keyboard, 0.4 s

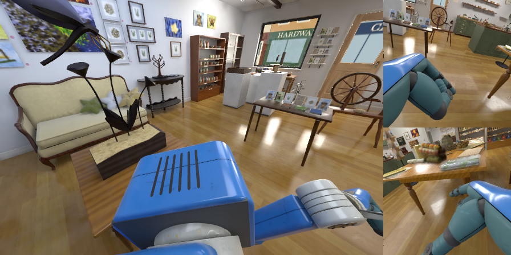R 498 355 -230, 59 57 57, 70 0 -72, 92, tips 20 -27 117, 22 117 119, 6 44 74. L 460 355 141, 69 57 -44, -54 0 -84, 0, tips 21 -44 81, 17 -47 124, 6 -43 74. Base. Head 84 30. Camera 558, 0 50 87, 100 0 0

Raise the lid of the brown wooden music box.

R> x1 B 125 33 5.9
